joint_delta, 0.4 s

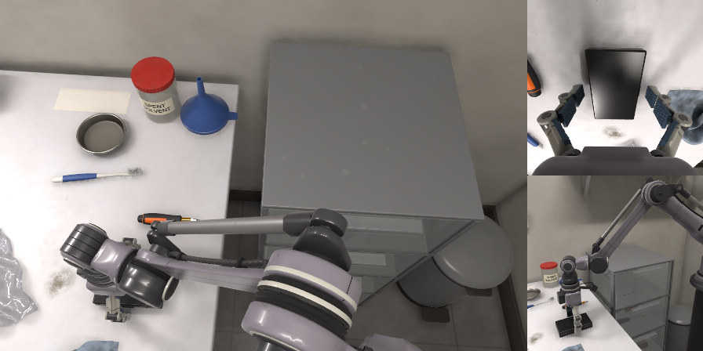R joints -24 56 140 0 90 -21, 496 224 757, 0 0 -100, -71 71 0, 100. Camera 224 168 1525, 32 -33 -89, -67 -74 3

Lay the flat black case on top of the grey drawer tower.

R500499501500500500468
